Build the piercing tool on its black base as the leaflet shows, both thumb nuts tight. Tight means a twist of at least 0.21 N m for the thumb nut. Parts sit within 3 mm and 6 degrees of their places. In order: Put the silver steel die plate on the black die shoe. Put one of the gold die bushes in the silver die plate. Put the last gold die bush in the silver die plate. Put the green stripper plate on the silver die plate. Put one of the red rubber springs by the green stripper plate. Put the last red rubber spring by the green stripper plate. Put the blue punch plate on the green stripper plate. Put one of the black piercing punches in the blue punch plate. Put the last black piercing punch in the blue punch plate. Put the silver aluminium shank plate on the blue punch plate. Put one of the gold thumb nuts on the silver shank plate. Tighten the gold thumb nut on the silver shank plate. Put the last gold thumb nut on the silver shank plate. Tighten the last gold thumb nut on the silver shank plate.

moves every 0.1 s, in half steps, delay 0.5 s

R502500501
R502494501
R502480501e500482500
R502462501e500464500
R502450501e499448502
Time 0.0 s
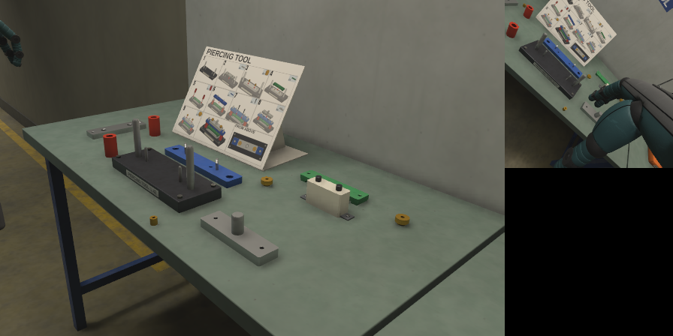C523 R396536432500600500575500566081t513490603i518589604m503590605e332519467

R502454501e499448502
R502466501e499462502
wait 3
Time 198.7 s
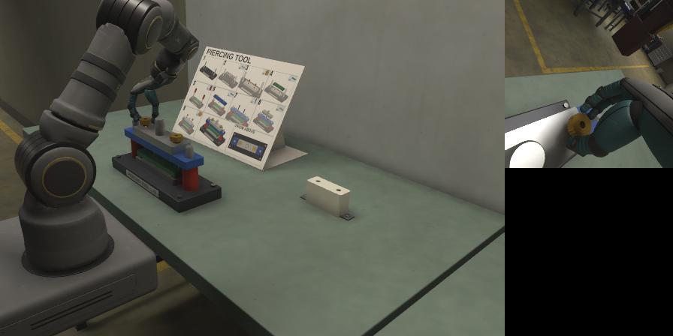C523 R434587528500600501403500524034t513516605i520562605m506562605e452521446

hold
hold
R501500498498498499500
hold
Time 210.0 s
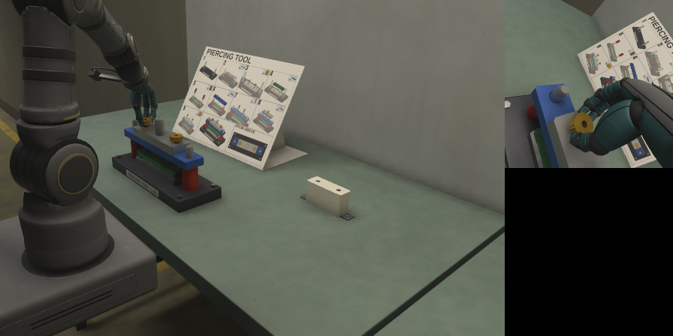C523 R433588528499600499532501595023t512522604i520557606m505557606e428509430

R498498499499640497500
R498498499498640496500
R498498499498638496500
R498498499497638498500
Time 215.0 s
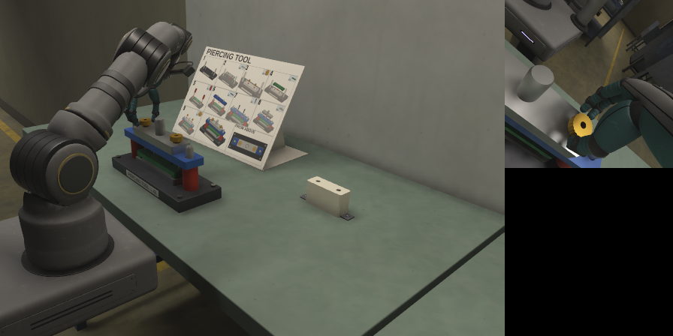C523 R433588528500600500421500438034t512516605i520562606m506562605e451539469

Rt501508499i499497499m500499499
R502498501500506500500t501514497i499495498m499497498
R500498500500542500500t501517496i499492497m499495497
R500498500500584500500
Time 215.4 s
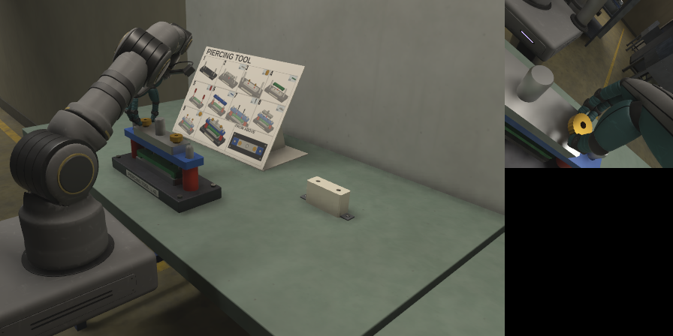C523 R433588528500600500421500438026t512518605i520556606m506557606e451539468

R501498498500618500500t501516496i498491497m500494498
R501498498502634501500
R501498498502638501500
R501498498502638501500
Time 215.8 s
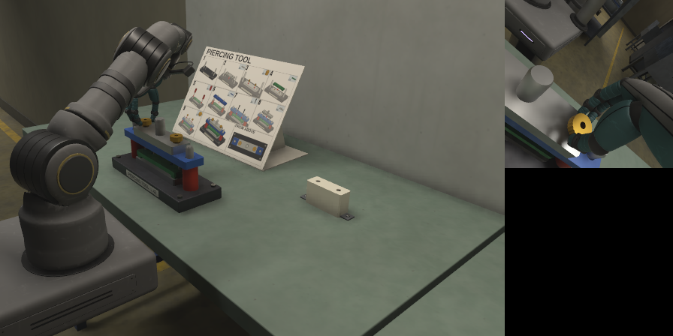C523 R433588528500600500420500440024t513519605i520555606m505556605e451539468

R501498498500638500500
R501498498500638500500
R501498498502638501500
R501498498502634501500
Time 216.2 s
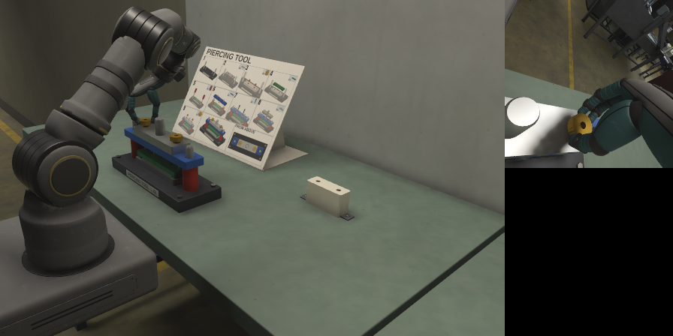C523 R433588528501600500400501497023t512520605i520555605m505555605e454529457

R502498497502620501500t505516496i499492498
R502498497500604500500
R500498496500590500500
R499498497500584500500i498490497m500492497
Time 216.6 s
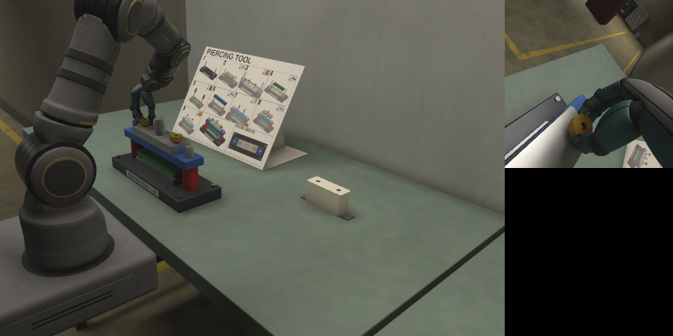C523 R433588528501600499427501568023t510520605i520554605m505556605e446516441

R497498498501582498500
R498500499501582498500
R498500499501590498500t504513497
R498498499501606498500
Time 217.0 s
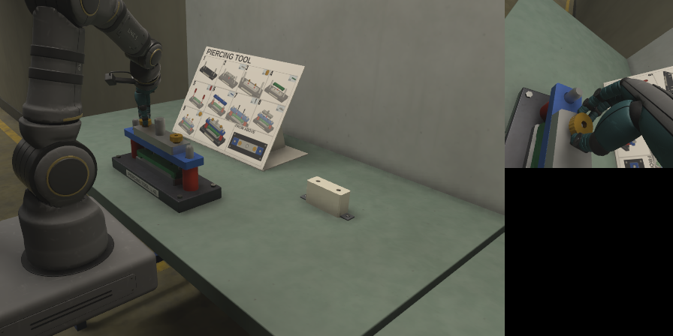C523 R434588528500600499485501599023t511521604i521556606m505557605e433510432

R500498500499624497500
R500498500500634496500
R500498500500638496500e494536597
R498498499500638496500
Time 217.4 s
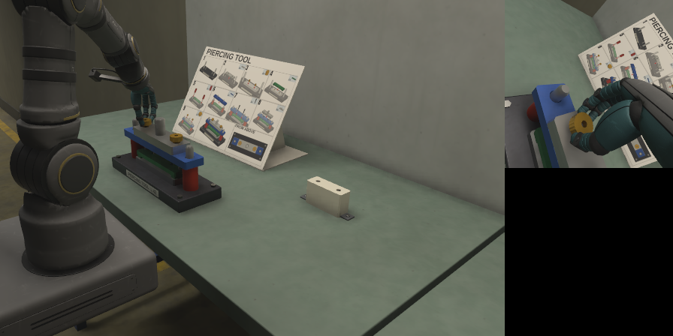C523 R433589528499600500531501595023t511522604i521556606m505557605e428509430

R498498499499638497500
R498498499498638499500
R498498499498638499500
R498498499498638499500
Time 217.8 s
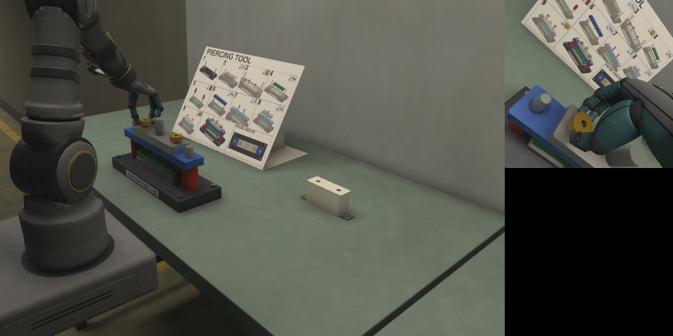C523 R434588528499600500583501555023t512521604i521556606m505557605e428511438

R498498499497618498500
R498498499497578498500
hold
hold
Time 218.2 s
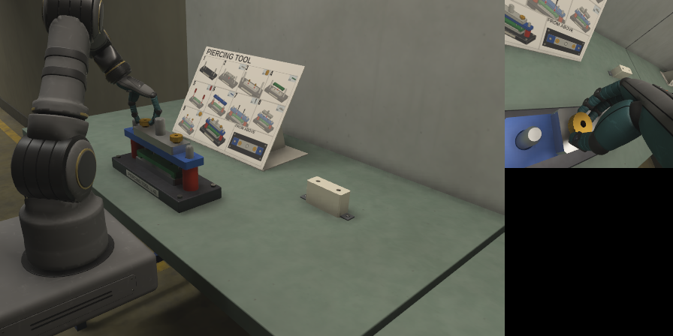C523 R434588528499600501598501481023t513521605i521556606m505557605e427519454

hold
hold
R501498498500500500500t501508498i498493498m500496499
R501498498500494500500t500501500i500499500m500499500
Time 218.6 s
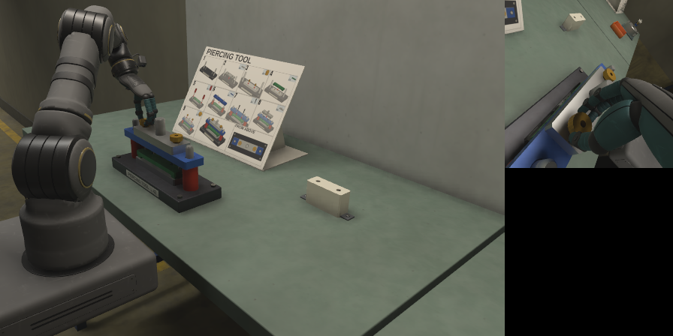C523 R434589528500600501570500428023t513521605i521556606m505556605e426530467

R501498498500458500500t500499500i500501500m500501500
R501498498500414500500t500499500i500502500m500502500
R501498498500380500500t500498500i500502500m500502500
R501498498500366500500t500497500i500502500m500503500
R501498498498364499500t500496500i499505500m500504500
